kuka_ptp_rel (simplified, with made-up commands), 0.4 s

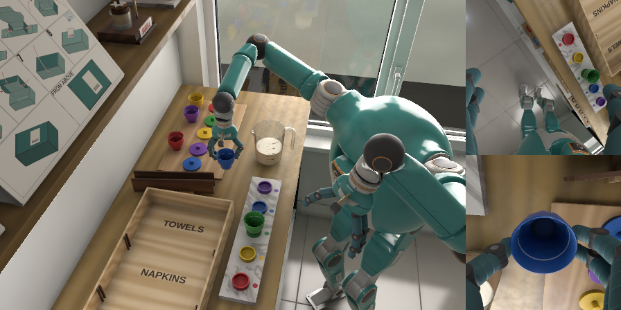R joints 109 101 -94 120 102 -78 77, 396 -369 108, 0 -1 -100, 80 -60 1, 58, tips 0 -38 145, 12 37 147, -12 37 147. L joints 117 74 -46 87 -71 114 -28, 470 247 411, 21 -20 -96, 16 -96 23, 126, tips 0 75 145, 12 -74 147, -12 -74 147. Torso joints 445. Base. Camera 939 663 1170, -36 -65 -67, -86 51 -3

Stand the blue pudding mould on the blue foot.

R: PTP_REL {A1 1.05, A2 -11.31, A3 3.91, A4 6.22, A5 -0.50, A6 0.11, A7 18.24}
R: GRIP(43.6)
